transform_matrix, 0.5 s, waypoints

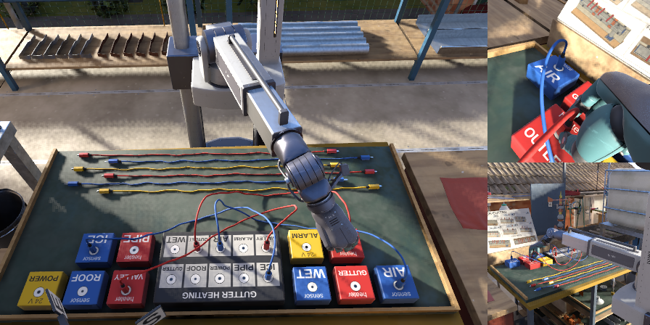R 762 279 73, -8 31 -95, 94 33 3, 0, tips 11 41 120, 19 62 122, 7 32 70, -8 29 64, -17 31 57. Base. Camera 1142 6 849, -64 4 -77, 6 100 0
matrix: -0.320 0.944 -0.078 0.762 0.892 0.328 0.311 0.279 0.319 0.030 -0.947 0.073; gripper: 0.000; thumb: 0.011 0.041 0.120; index: 0.019 0.062 0.122; middle: 0.007 0.032 0.070; ring: -0.008 0.029 0.064; little: -0.017 0.031 0.057
base: 0.000 0.000 0.000

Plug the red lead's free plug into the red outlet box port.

matrix: -0.320 0.945 -0.073 0.770 0.892 0.327 0.312 0.257 0.318 0.034 -0.947 0.103; thumb: 0.011 0.036 0.120; index: 0.016 0.066 0.123; ring: -0.008 0.029 0.065; little: -0.016 0.031 0.057
